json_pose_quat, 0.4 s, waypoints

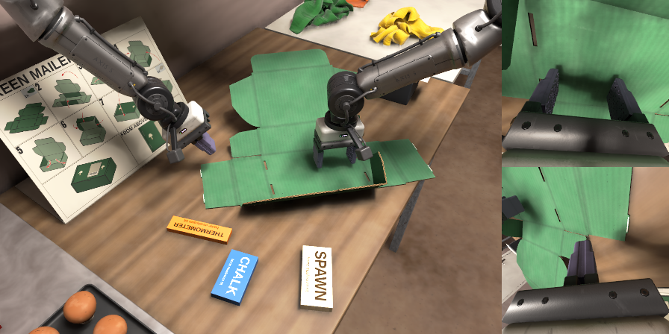R 170 -278 875, 5 59 -81, -8 -81 -59, 0. L 239 4 831, 0 0 -100, -9 -100 0, 70. Base. Camera 883 -360 1476, -71 18 -69, 26 97 -1
{"right": {"position": [0.170, -0.278, 0.875], "rotation": [0.309, -0.950, 0.045, -0.012], "gripper": 0.000}, "left": {"position": [0.239, 0.004, 0.831], "rotation": [0.002, -0.999, 0.047, 0.002], "gripper": 0.070}, "base": [0.000, 0.000, 0.000]}

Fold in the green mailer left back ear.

{"right": {"position": [0.106, -0.256, 0.830], "rotation": [0.349, -0.936, 0.047, -0.015]}, "left": {"position": [0.241, 0.007, 0.808], "rotation": [0.000, -0.999, 0.046, -0.001]}}
